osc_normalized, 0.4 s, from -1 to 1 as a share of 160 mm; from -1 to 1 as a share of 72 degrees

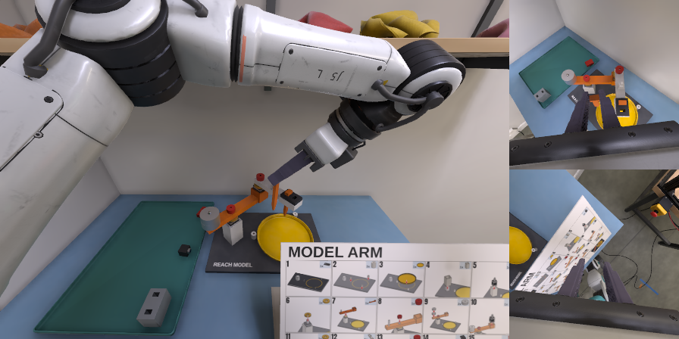R 334 -299 323, 0 -1 -100, -65 -76 1, 40. L 473 79 311, 20 59 -78, 94 -34 -2, 21. Base. Camera 155 29 530, 80 27 -54, 32 -95 0

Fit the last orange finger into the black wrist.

[0.000, 0.000, 0.000, 0.000, 0.000, 0.000, 0.37, 0.306, -0.263, 0.083, -0.004, -0.001, -0.101, 1.00, 0.000, 0.000, 0.000]
